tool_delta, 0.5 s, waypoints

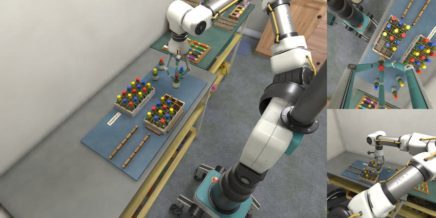R 58 639 670, 0 100 1, -84 -1 55, 13, tips 0 -12 199, 10 6 199, -12 7 199. Base. Camera 1666, 0 80 60, 100 0 0

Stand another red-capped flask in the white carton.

R569458551501501500487t500508498i489494496m511494496 B500500500
